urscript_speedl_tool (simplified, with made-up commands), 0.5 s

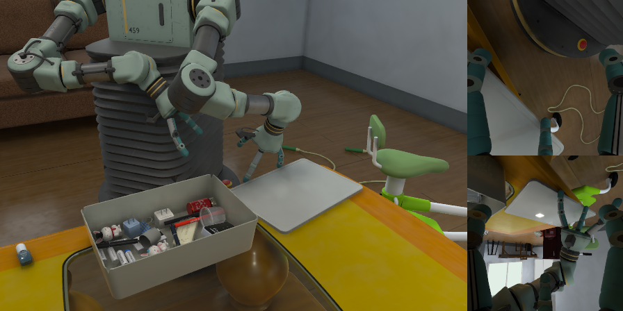R -77 438 992, 71 69 -13, 50 -36 78, 142, tips 0 -82 147, 71 41 147, -71 41 147. L 84 579 1088, -27 91 33, -58 -42 69, 142, tips 0 82 147, 71 -41 147, -71 -40 147. Camera 1062, 1 46 89, 100 -2 0

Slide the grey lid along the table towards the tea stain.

right: speedl(in_tool([0.000, 0.000, 0.000, 0.00, 0.00, 0.00]), a=5)
right: rq_move(0)
right: set_thumb([0.000, 0.000, 0.000])
right: set_index([0.000, 0.000, 0.000])
right: set_middle([0.000, 0.000, 0.000])
left: speedl(in_tool([0.004, -0.147, -0.068, 0.00, -0.10, 0.23]), a=5)
left: rq_move(0)
left: set_thumb([0.000, 0.000, 0.000])
left: set_index([0.000, 0.000, 0.000])
left: set_middle([0.000, 0.000, 0.000])
